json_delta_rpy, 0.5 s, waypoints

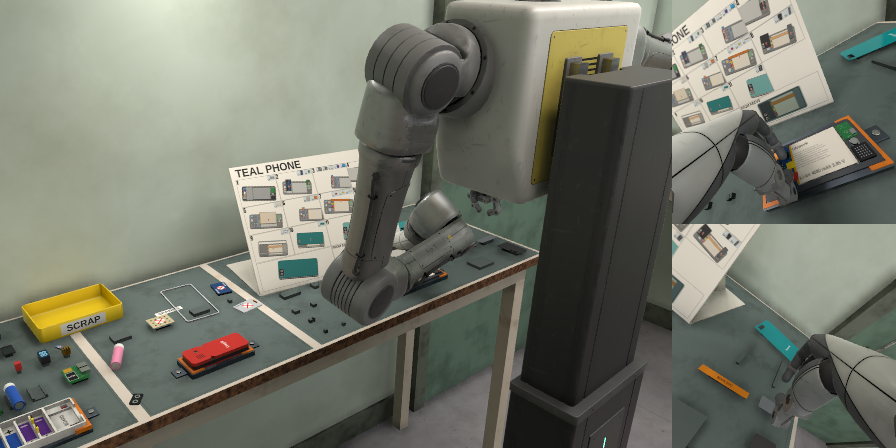R 424 -466 98, 0 0 -100, 100 -4 0, 8, tips 17 33 123, 18 68 124, 7 47 80, -11 44 71. L 398 -117 25, 1 -11 -99, -99 -11 0, 7, tips 17 -33 123, 18 -65 124, 7 -47 75, -11 -45 67. Base. Camera -518 901 697, 69 -62 -37, -66 -75 2

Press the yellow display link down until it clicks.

{"right": {"position": {"x": -0.1, "y": 0.1, "z": 0.1}, "thumb": {"thumb_x": -0.4, "thumb_y": -0.2, "thumb_z": 0.0}, "index": {"index_x": -0.5, "index_y": 0.4, "index_z": -0.1}, "middle": {"middle_x": -0.1, "middle_y": 0.0, "middle_z": 0.1}, "ring": {"ring_x": 0.0, "ring_y": 0.0, "ring_z": 0.1}}, "left": {"position": {"x": -15.8, "y": 9.8, "z": 10.6}, "rotation": {"roll": 4.0, "pitch": 7.8, "yaw": -6.6}, "grip": 0.13, "thumb": {"thumb_x": -0.5, "thumb_y": 2.6, "thumb_z": -1.0}, "index": {"index_x": -0.5, "index_y": -5.6, "index_z": -0.1}, "middle": {"middle_x": -1.0, "middle_y": 0.1, "middle_z": 5.4}, "ring": {"ring_x": 0.0, "ring_y": 1.1, "ring_z": 3.7}}, "base": {"forward": 0.1, "left": 0.0, "turn_left": 0.0}}
